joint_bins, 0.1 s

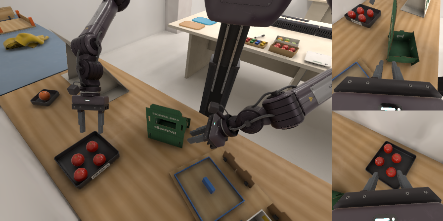R joints 20 65 -39 83 -36 -10 -112, 558 -410 900, 55 16 -82, 25 -97 -2, 55. L joints 43 25 -69 78 -51 -1 -152, 461 -62 889, -2 -70 -71, -100 3 0, 24. Torso joints 855. Base. Camera 848 -42 1373, -69 -22 -69, -32 95 2

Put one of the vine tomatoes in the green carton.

135 122 128 119 125 124 129 127 128 128 128 128 128 128 128 56 128 128 128 128
